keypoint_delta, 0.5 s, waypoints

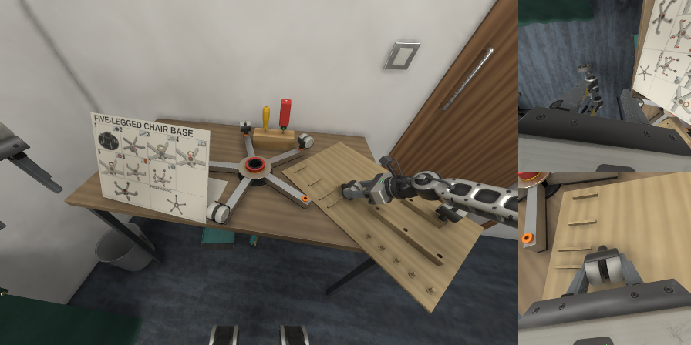R 334 491 388, -49 71 50, 72 0 69, 49. L -362 223 151, 1 100 -1, 40 0 91, 62. Base. Head 0 46. Camera 530, 0 72 69, 100 0 0

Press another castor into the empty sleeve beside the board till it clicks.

R466435502524521488509521475 B500500500
